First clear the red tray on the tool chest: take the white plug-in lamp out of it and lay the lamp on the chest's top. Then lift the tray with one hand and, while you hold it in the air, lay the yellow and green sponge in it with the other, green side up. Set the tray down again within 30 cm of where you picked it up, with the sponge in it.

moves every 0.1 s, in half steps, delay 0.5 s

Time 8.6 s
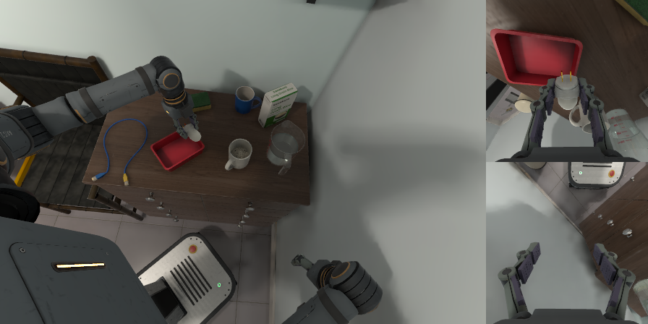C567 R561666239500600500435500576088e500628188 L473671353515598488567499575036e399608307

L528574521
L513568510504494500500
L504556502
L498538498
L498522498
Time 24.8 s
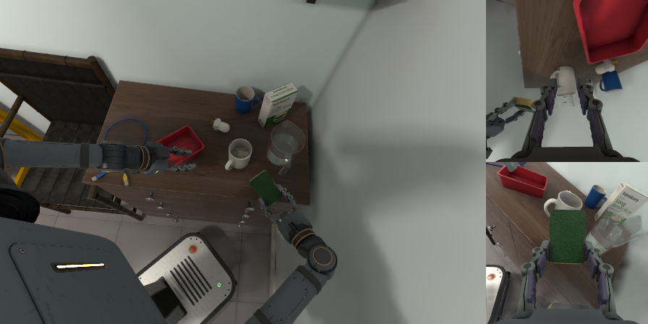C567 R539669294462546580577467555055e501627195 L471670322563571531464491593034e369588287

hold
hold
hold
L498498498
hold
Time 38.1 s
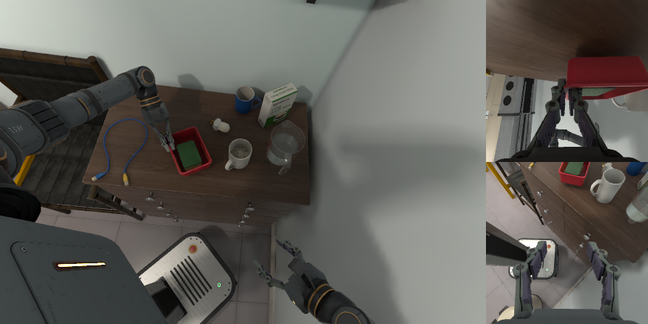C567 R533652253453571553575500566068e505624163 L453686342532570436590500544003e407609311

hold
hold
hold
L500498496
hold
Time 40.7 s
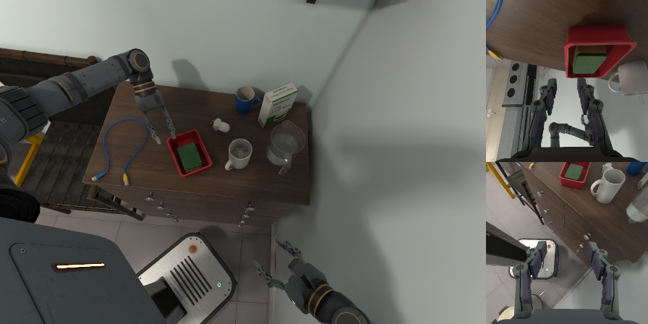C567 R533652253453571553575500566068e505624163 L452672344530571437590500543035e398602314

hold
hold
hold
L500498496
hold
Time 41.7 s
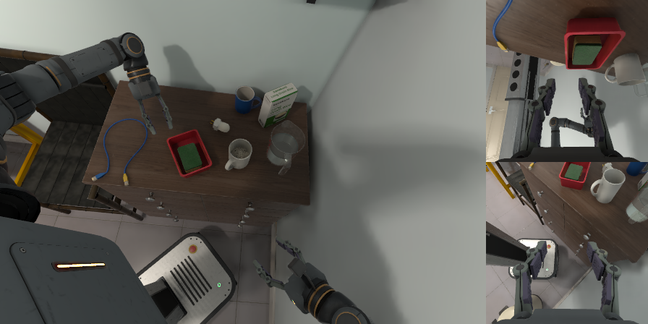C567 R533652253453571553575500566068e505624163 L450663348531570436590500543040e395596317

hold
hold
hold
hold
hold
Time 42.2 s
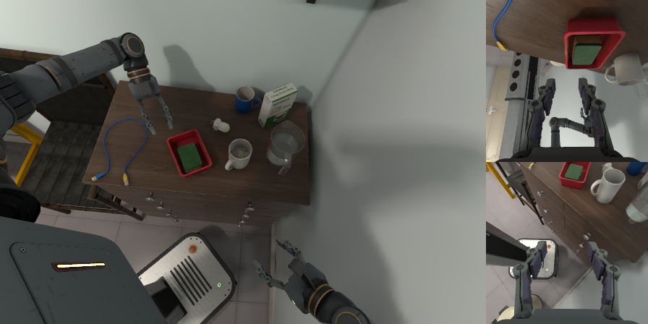C567 R533652253453571553575500566068e505624163 L450663348531570436590500543040e395596317

done
